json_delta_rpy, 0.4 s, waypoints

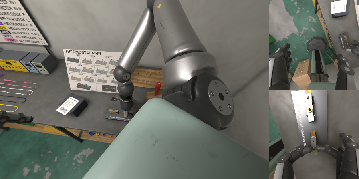R 323 -276 55, 0 2 -100, 49 -87 -2, 7, tips 0 -14 129, 23 77 145, 0 11 131, -23 77 145. L 398 102 402, 0 0 -100, 0 -100 0, 126, tips 0 76 145, 23 -74 147, 0 -74 147, -23 -74 147. Base. Head -52 52. Camera 100 -60 679, 38 -48 -79, -79 -62 0

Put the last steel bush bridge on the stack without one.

{"right": {"position": {"x": 0.3, "y": 0.1, "z": -6.4}, "rotation": {"roll": -0.1, "pitch": -0.1, "yaw": -0.1}, "grip": 0.00, "thumb": {"thumb_x": 0.0, "thumb_y": 3.8, "thumb_z": -2.6}, "index": {"index_x": 0.0, "index_y": 0.1, "index_z": -0.1}, "middle": {"middle_x": 0.0, "middle_y": -6.4, "middle_z": -3.5}, "ring": {"ring_x": 0.0, "ring_y": 0.5, "ring_z": -0.8}}, "left": {"position": {"x": 0.3, "y": 0.0, "z": -0.1}, "rotation": {"roll": 0.0, "pitch": -0.1, "yaw": 0.0}}, "base": {"forward": 0.2, "left": 0.2, "turn_left": 0.0}}
